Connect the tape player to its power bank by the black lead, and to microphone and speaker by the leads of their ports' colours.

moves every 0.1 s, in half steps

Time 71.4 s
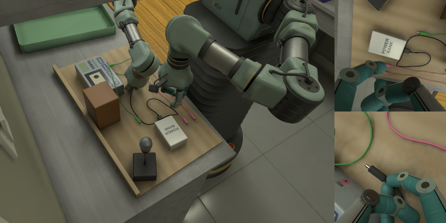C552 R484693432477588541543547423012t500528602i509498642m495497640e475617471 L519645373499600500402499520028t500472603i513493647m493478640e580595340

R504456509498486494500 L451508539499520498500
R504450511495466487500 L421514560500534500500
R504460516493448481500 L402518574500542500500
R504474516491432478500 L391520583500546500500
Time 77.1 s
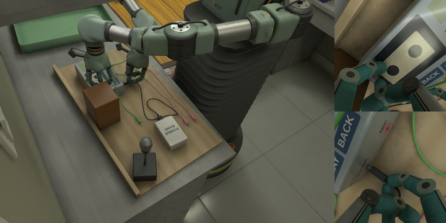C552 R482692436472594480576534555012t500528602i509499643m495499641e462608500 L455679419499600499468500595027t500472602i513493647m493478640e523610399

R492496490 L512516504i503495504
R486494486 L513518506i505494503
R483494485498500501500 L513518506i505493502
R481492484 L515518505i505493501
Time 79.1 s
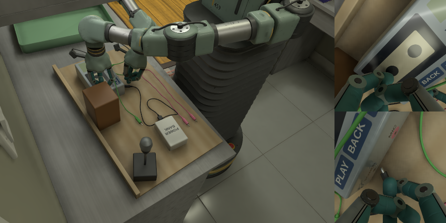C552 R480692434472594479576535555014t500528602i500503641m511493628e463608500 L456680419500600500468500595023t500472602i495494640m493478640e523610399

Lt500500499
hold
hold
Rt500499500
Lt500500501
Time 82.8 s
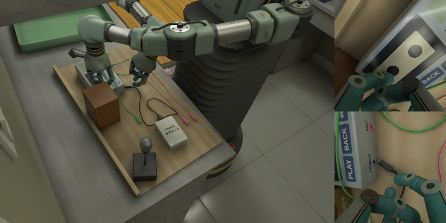C552 R486684430461592499592539502023t500529603i513508647m487508647e468607482 L456680419500600500468500595023t500472602i495494640m493478640e523610399

R503496501
hold
Lt500500499
hold
hold
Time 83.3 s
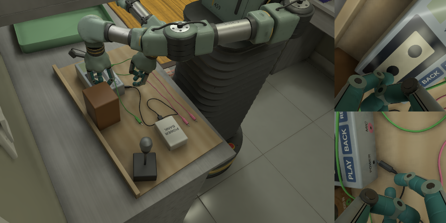C552 R486684430461592499592539501023t500529603i513508647m487508647e468607482 L456680419500600500468500595023t500472601i495494640m493478640e523610399

R490518502500490500500
R480536504500484500500e493516520
R479546506500484500500e495524519 Lt500500501
R486540503e498524512
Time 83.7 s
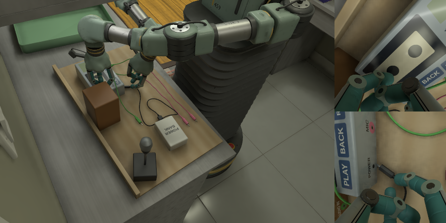C552 R483689430461592497592539506023t500529603i513508647m487508647e467608484 L456679419500600500468500595023t500472601i495494640m493478640e523610399

R497530503e500524506
R500520500
R503512501
Lt500500499
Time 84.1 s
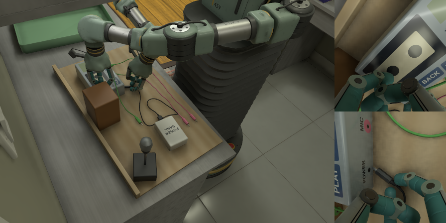C552 R483693431461592496592539508023t500529603i513508647m487508647e467611485 L456680419500600500468500595023t500472602i495494640m493478640e523610399

hold
hold
Ri501502501m499502501
Rm499503501
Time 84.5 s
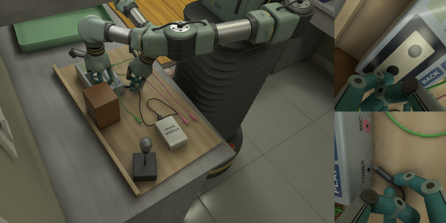C552 R483693431461592496592539508023t500529603i513507646m487507646e467612485 L456680419500600500468500595023t500472601i495494640m493478640e523610399

Ri491497499m509497499 Lt500500501
Ri481490488m519490488
hold
R502498499i486493490m514493490
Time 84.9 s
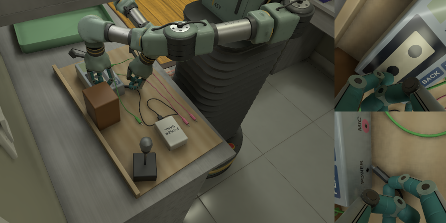C552 R483694431461592496592539508011t500529603i506501643m494500643e467612485 L456680419500600500468500595023t500472602i495494640m493478640e523610399

Ri489498493m511499493
Ri489499494m512500494 Lt500500499
hold
hold
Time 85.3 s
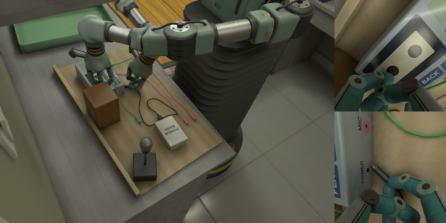C552 R483693431461592496592539508012t500529603i506501643m493501643e468612485 L456680419500600500468500595023t500472601i495494640m493478640e523610399

hold
hold
Lt500500501
hold
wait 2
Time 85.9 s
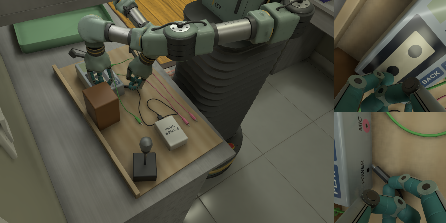C552 R483693431461592496592539508012t500529603i507502643m493501643e468612484 L456680419500600500468500595023t500472602i495494640m493478640e523610399

R509490505
R514484509501498502500 Lt500500499
R514482514501486502500
R510488515503474501500
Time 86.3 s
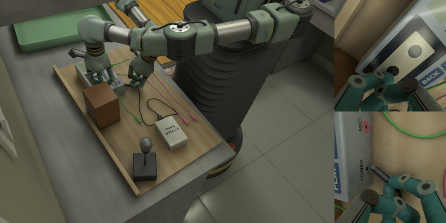C552 R484692432461592495591539511012t500529603i507501643m493501643e467611485 L456680419500600500468500595023t500472601i495494640m493478640e523610399

R504492516502462499500
R500496515500458500500
R500496515500456500500 Lt500500501
R498498516500456500500
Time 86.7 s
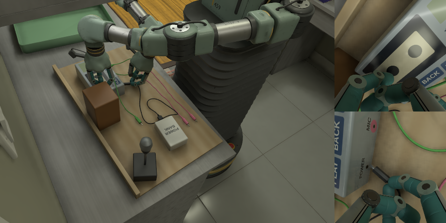C552 R484691434463592487587539531012t500529603i506501643m493501643e465609490 L455680419500600500468500595023t500472602i495494640m493478640e523610399

R499496513500454500500
R499496513500454500500
R499496513500454500500
R499498513500458500500 Lt500500499
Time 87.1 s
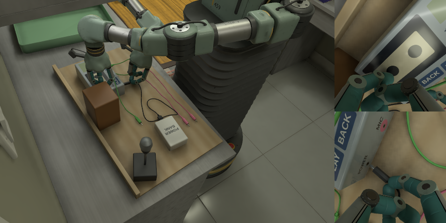C552 R483691436467592479576539551012t500529603i506501643m493501643e463607496 L456680419500600500468500595023t500472602i495494640m493478640e523610399

R500498511501470502500
R500498506501482502500
hold
hold
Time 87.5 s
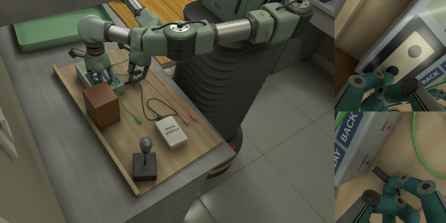C552 R483691437469592475570540559012t500529603i506501643m493501643e462606500 L455680419500600500468500595023t500472601i495494640m493478640e523610399

Lt500500501
hold
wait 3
Lt500500499
hold
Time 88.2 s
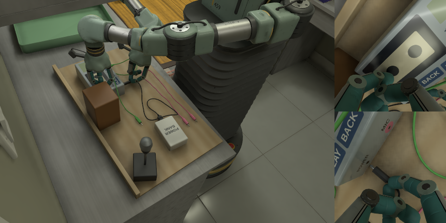C552 R483691437469592475570540559012t500529603i506501643m493501643e462606500 L455680419500600500468500595023t500472602i495494640m493478640e523610399

hold
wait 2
Lt500500501
hold
hold
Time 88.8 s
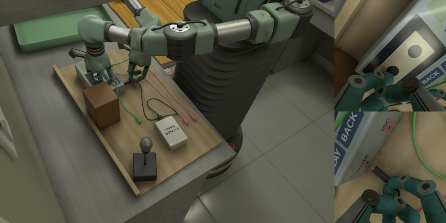C552 R483691437469592475570540559012t500529603i506501643m493501643e462606500 L455680419500600500468500595023t500472602i495494640m493478640e523610399

hold
hold
Lt500500499
hold
hold
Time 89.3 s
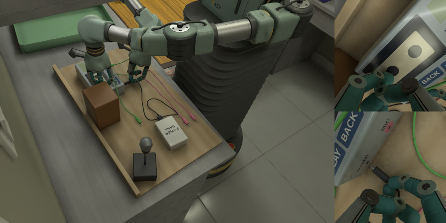C552 R483691437469592475570540559012t500529603i506501643m493501643e462606500 L455680419500600500468500595023t500472601i495494640m493478640e523610399

hold
hold
Lt500500501
hold
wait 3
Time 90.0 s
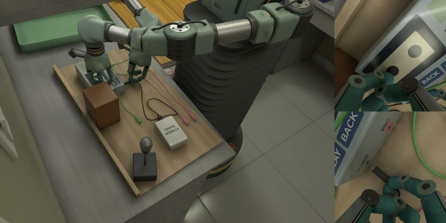C552 R483691437469592475570540559012t500529603i506501643m493501643e462606500 L455680419500600500468500595023t500472602i495494640m493478640e523610399

Lt500500499
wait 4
Lt500500501
hold
hold
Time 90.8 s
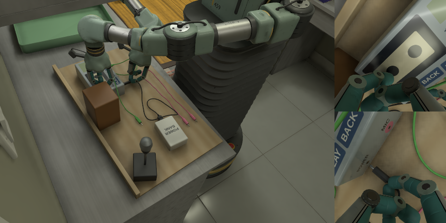C552 R483691437469592475570540559012t500529603i506501643m493501643e462606500 L456680419500600500468500595023t500472602i495494640m493478640e523610399

hold
hold
Lt500500499
hold
Lt500500499
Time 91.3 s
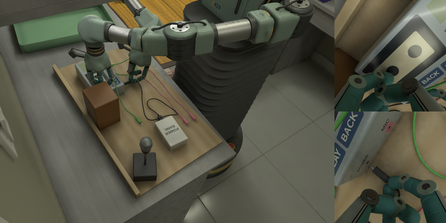C552 R483691437469592475570540559012t500529603i506501643m493501643e462606500 L455680419500600500468500595023t500472601i495494640m493478640e523610399

hold
hold
Lt500500501
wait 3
R502498499504500494500 L506504500
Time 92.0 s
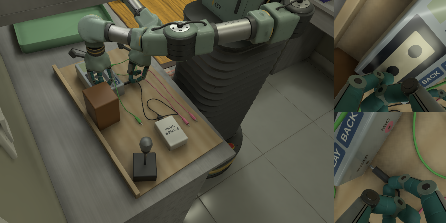C552 R483691437469592475570539559012t500529603i506501643m493501643e462606500 L455680419500600500468500595023t500472602i495494640m493478640e523610399

R502498499507500491500 L508508499t500500499
L508508499
R502496499
hold
